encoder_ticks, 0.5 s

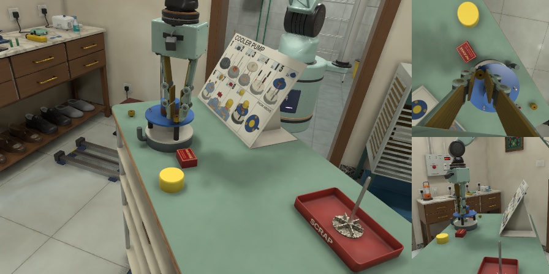R joints 18 41 95 0 44 -19, 810 -249 132, 0 0 -100, 2 -100 0, 23. Torso joints 158. Camera 1507 66 499, -82 -26 -50, -35 93 8
2249,2513,3132,2046,2545,1835,23,158

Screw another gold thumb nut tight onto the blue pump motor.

2249,2510,3130,2047,2550,1842,38,158
